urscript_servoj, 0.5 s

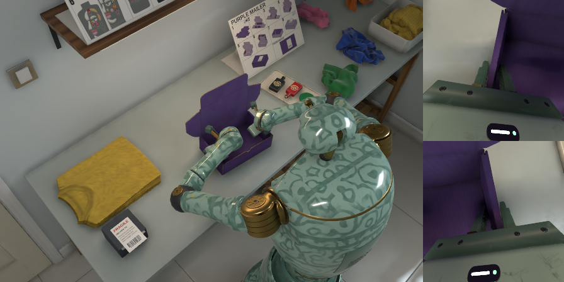R joints 76 26 -82 105 84 -126 115, 529 -128 24, 41 -25 -88, 1 -96 28, 29. L joints 69 28 -73 109 82 -128 114, 523 132 26, 41 19 -89, 2 -98 -20, 24. Torso joints 253. Base. Camera -279 664 1422, 50 -34 -80, -56 -83 0
servoj([1.3222, 0.4483, -1.4385, 1.8393, 1.4683, -2.2048, 2.0058]) # right
rq_move(189) # right
servoj([1.1960, 0.4827, -1.2800, 1.8999, 1.4247, -2.2390, 1.9935]) # left
rq_move(199) # left
set_torso([0.253])
set_base([0.000, 0.000, 0.0000])

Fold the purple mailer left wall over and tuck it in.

servoj([1.3231, 0.4440, -1.4451, 1.8338, 1.4662, -2.2137, 2.0105]) # right
rq_move(193) # right
servoj([1.1142, 0.5635, -1.1863, 1.9456, 1.3083, -1.9838, 1.8447]) # left
rq_move(212) # left
set_base([0.000, 0.000, 0.0001])
